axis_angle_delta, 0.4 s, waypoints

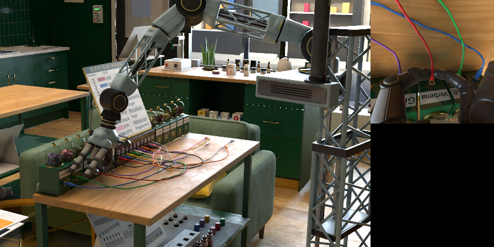R 567 656 920, 7 24 -97, -32 93 21, 3, tips 0 -14 157, 30 126 156, 0 12 161, -30 127 155. Base. Camera -1015 1937 1569, 65 -73 -22, -74 -67 2

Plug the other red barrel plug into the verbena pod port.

position: 0.5 0.2 0.0; rotation: 0.79 -0.56 -0.25 0.1; gripper: 0.0; thumb: 0.0 0.7 -0.4; index: 0.0 0.0 0.0; middle: 0.0 -1.2 -0.6; ring: 0.0 0.0 0.0
base: 0.0 0.0 0.0
